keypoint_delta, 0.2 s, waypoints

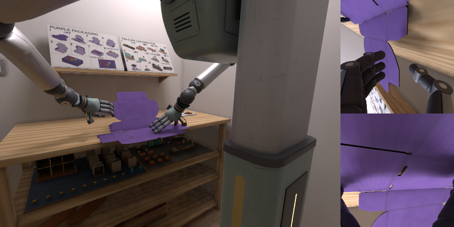R -32 252 922, -52 80 31, -59 -7 -81, 126, tips 0 -102 125, 23 103 128, 0 102 129, -23 103 128. L -335 160 867, 41 45 80, -88 41 22, 45, tips 0 32 145, 23 -31 147, 0 -31 147, -23 -31 147. Base. Camera 1059, 0 18 98, 100 -1 0

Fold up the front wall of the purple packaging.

R500508502502506495500499497t500508507i500492506m500501499r500499499 L500497497493502502505505496t500504500i500496500m500496500r500496500 B500500500
